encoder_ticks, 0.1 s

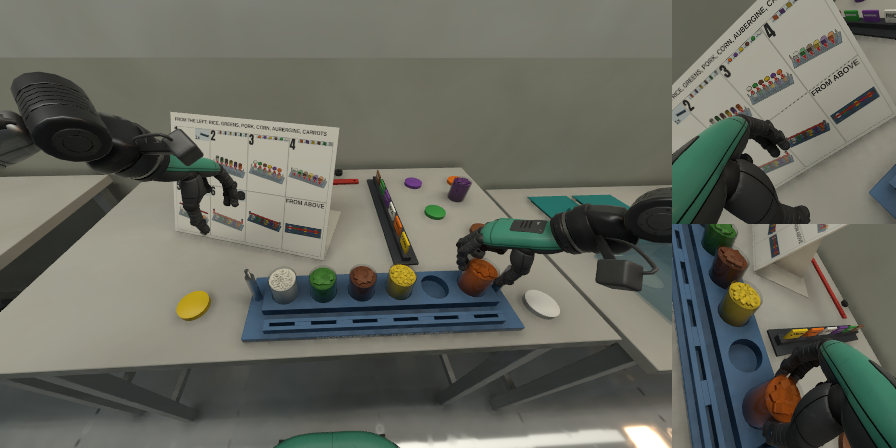R joints 104 101 -98 131 97 -53 -18, 390 -290 85, 2 -1 -100, 71 70 0, 45, tips 14 16 124, 24 76 125, 6 76 126, -10 43 55, -22 42 50. L joints 92 71 -71 125 73 -74 41, 478 200 168, -1 0 -100, -97 26 1, 64, tips 15 -7 125, 24 -86 126, 6 -86 126, -10 -40 66, -22 -39 59. Torso joints 229. Base. Head -2 34. Camera 150 -4 435, 73 -3 -68, -4 -100 1
3230,3193,929,3542,3148,1450,1848,45,14,16,124,24,76,125,6,76,126,-10,43,55,-22,42,50,3094,2851,1243,3473,2877,1209,2511,64,15,-7,125,24,-86,126,6,-86,126,-10,-40,66,-22,-39,59,229,0,0,2048,2022,2440

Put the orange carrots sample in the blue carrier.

3214,3191,916,3540,3133,1474,1844,30,16,34,121,23,66,124,6,66,123,-11,44,55,-22,42,50,3094,2852,1243,3473,2877,1209,2511,64,15,-7,125,24,-86,126,6,-86,126,-10,-40,66,-22,-39,59,229,0,0,2048,2024,2439
